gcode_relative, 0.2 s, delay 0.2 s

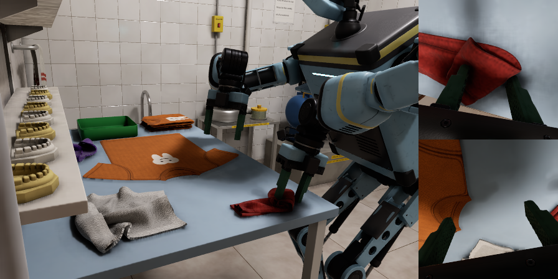R 504 -33 888, 19 16 -97, -66 75 0, 90. L 406 189 782, 27 0 -96, -96 1 -27, 48. Base. Camera 828 797 1129, -31 -91 -28, -95 32 3

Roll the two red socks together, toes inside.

T2 G91 G1 X2.1 Y0.7 Z-1.1 A0.3 B-1.6 C0.0 S31.8
